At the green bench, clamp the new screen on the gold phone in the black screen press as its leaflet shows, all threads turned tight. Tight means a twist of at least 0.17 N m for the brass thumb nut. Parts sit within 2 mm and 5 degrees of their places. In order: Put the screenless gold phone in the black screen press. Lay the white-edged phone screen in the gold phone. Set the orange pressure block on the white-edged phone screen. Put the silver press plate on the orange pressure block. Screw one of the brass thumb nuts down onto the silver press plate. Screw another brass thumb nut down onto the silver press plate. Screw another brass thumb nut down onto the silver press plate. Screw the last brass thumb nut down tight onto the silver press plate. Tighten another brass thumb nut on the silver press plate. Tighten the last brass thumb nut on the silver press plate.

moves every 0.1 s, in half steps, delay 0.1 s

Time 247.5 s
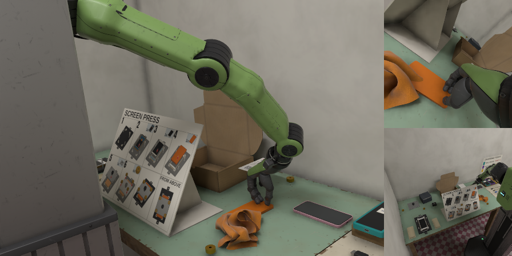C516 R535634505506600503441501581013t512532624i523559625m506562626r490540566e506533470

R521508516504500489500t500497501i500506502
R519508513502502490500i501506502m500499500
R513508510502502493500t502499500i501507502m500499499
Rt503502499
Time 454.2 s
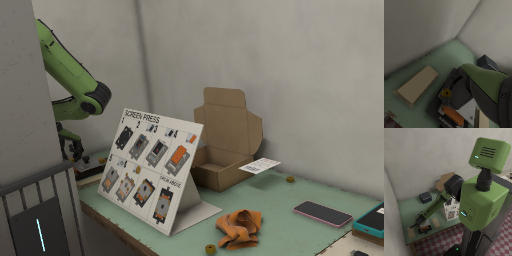C516 R366627619496600496583506555017t515531624i524564625m506562625r490541559e405564566

R500498500502526495500t501504499i500499500m500498499r500500501
R503500501494442506500t500499500i500501500m500500499r500499502
R507498502491394511500t500497500i500501500m500501499
R503498501494382508500i500502500m500502500
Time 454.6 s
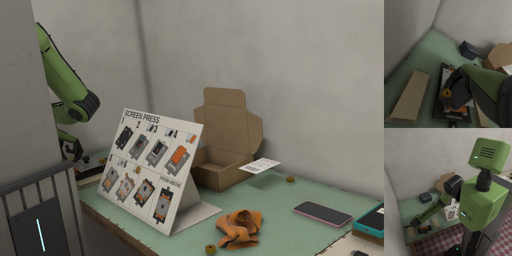C516 R366627619497600497589504545019t515530624i524565625m506563625r490541559e405564566

R498500501498380505500
R496502499503380503500
R497500499505382502500
R501500497509382501500t500503500i500496500m500498500r500500507
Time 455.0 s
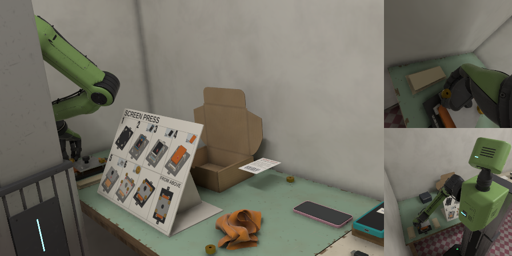C516 R366626619499600493516508598023t515528624i524567625m506565625r490540559e427546568

R501500497510382503500t501509498i499495499m500496499r500500506
R501500497510398505500t502520494i499491497m500491497r500501501
R500500500503474501500t503525491i498488496m500489495r500500497
R498500501493560498500t501521492i499489496r500500497
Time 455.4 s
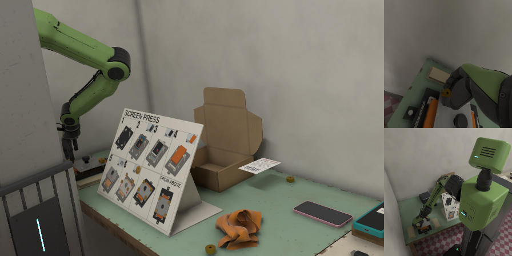C516 R367627619501600499445501584017t516532623i524564625m506563625r490541564e434534574

R496498501489608498500t501520493i498489497m500490496r500500497
R499500503491618499500t501519494i499491498m500491497
R501500502494620500500t502517494m500492497r500500497
R501500502496622499500t502516495i499493498m499493498r500501497
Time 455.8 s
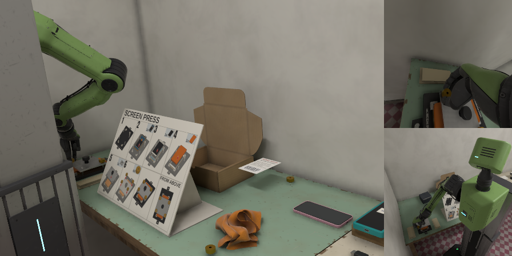C516 R366627619499600493503507600017t515532624i524563625m506563624r490541560e428546568

R500500500499622496500t502513496i499495498m499494498
R500500500502620493500t502511497i499496499m500496499r500501498
R499500498507620489500t501510497i499497499r500501498
R497500497510612486500t501509497
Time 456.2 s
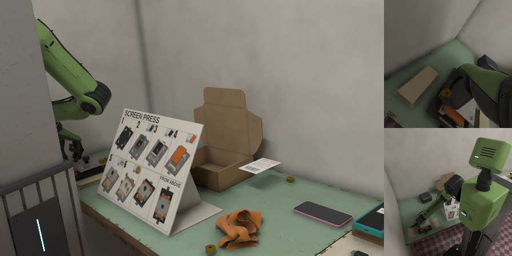C516 R366627619495600495577507564017t515531624i524563625m506563625r490542557e411561566

R497500497506574487500i499497499r500501499
R499500498502530493500i499496499
Rt501510497i499494498m499493497
R502498499t502512497i499493498
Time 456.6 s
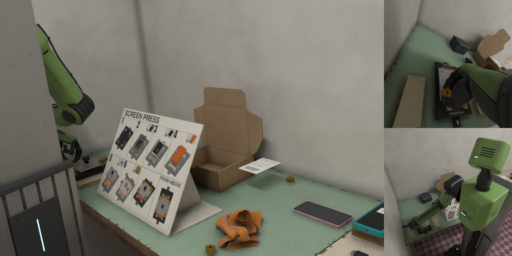C516 R366627619501600501599499517018t515532623i524565625m506564625r490543555e397567568

R502498499500494500500t501510498i499495499m500494498
R505498502494456506500t500503499i499499500m501499500
R505500502489412512500t500499499i500501500m501501500
R505500502492388513500t500498499i500503500m500503500
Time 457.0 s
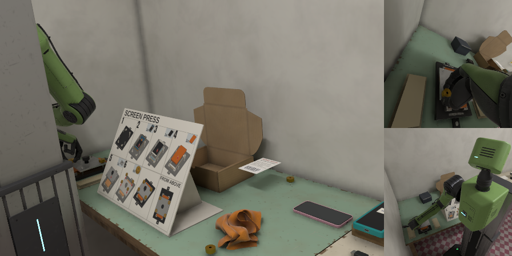C516 R366626619498600498593502536019t515530624i524564625m506564625r490543555e405564567

R503500501495382510500
R500500500498380505500t499501500i500501500
R497500499503380501500
R495500498505380502500t499502500
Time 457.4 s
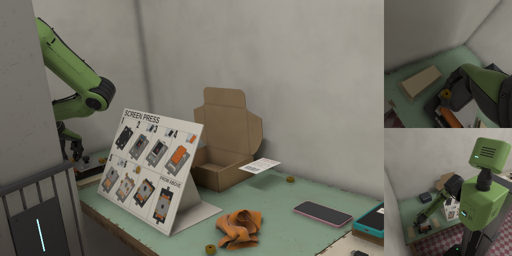C516 R367627619498600492537508593024t515528624i524567625m506566625r490543555e423551566

R497500497507382502500t500498501i500497500m500497500r500497511
R499500496510382503500t500502500i499499500m500498500r500497510
R501500497510396505500t501514497i499494499m500493498r500499506
R500500500503474503500t503525491i498488496m500489495r500501498
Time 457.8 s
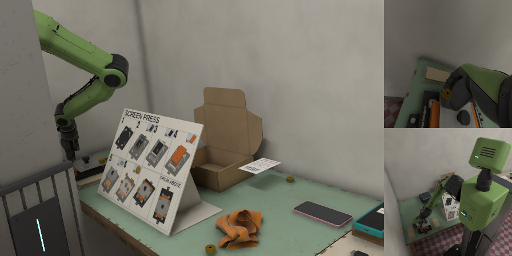C516 R366627619502600497465504594023t515528624i524565625m506565625r490540564e432538572

R498500501494558500500t502523491r500500497
R496498501489608499500t501521492m499490496r500500497
R499498503491618499500t502520493m499491497r500500497
R499498503493620498500t503519494i499490497
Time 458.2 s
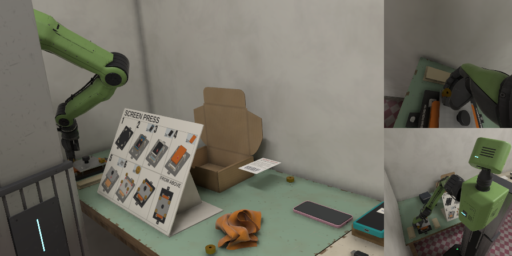C516 R366627619500600495483505598017t515532623i524564625m506563624r490541562e431542570

R501498502495620498500t503518494i499491498m500492497r500501497
R500498500499620496500t503516495i499493498m500494498
R500498500502620493500t502514496i499495499m500495499r500501497
R497498499507620489500t502512497m500496499
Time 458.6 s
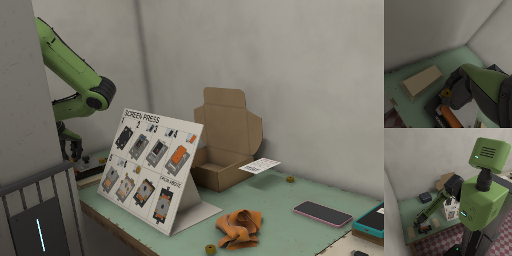C516 R366627619495600493562508578017t515531624i524563625m506562624r490542558e415558565

R497498499510604486500t502509498i499497499m500497499
R500498500502526495500t501503499i500499499m500499499r500500501
R503500501494442506500t500499500i500500499m500500499
R504498501491394511500t500497500i500501500m500501500
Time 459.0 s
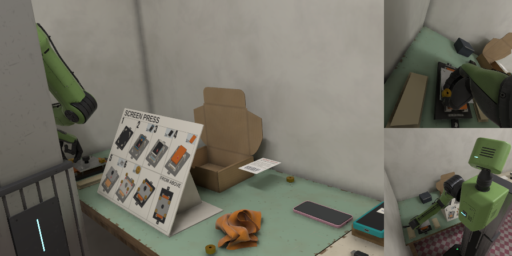C516 R366627619499600499595501530018t514531624i524564625m506564625r490542556e401566567

R503498501495382510500t500498500i500502500m500502500
R500500500499382504500
R497500499503382501500
R497500499505382502500
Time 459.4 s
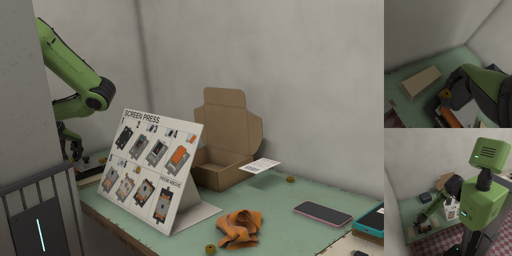C516 R367626619497600492546508589023t515527624i524566625m506565625r490542557e419555566

R499500496507382502500t500503501i500498501m500497501r500498509
R501502497510382503500i500497501
R501500497510396505500t500501500i500499500m501500500
R500500500503474503500t500501500i499497500m500498500
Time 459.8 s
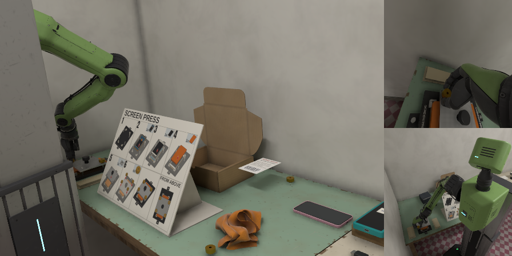C516 R366627619502600497465504593021t515529625i524565626m506565626r490540564e432538572

R498500501493560498500t500501499m500498499
R498500501489610498500
R500498500491620499500t501502499i500497499m500498499
R503500501493620498500t501502500
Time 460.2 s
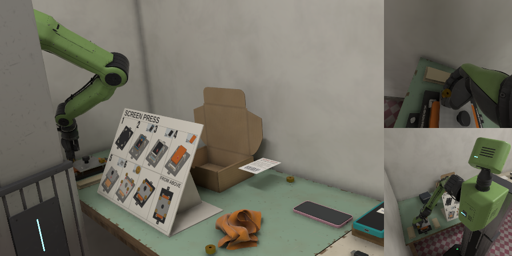C516 R366627619500600495483505598020t514529624i524564626m506565626r490540566e430542570

R503500501495620498500t501502500m500496499
R502500499499620496500i499497499m500498499
R501500497502618493500t501506498i499496499m500497499r500500499
R499498498507618489500t501508498r500500497
